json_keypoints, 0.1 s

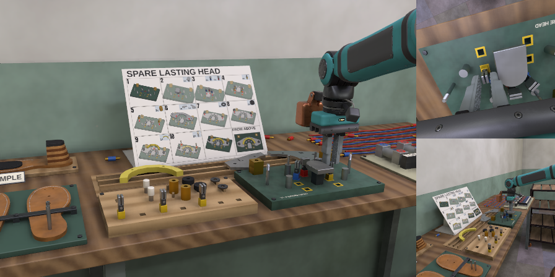R 274 -605 53, 0 1 -100, 82 57 1, 17. Base. Camera 348 403 379, 23 -93 -28, -97 -24 2
{"arm": {"points": [273.4, -605.6, 172.8, 258.4, -615.3, 52.7, 288.9, -594.2, 52.9]}, "base": [0.0, 0.0, 0.000]}

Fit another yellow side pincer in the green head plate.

{"arm": {"points": [294.6, -586.7, 201.7, 279.7, -596.6, 81.6, 310.1, -575.4, 81.8]}, "base": [0.0, -0.1, 0.000]}
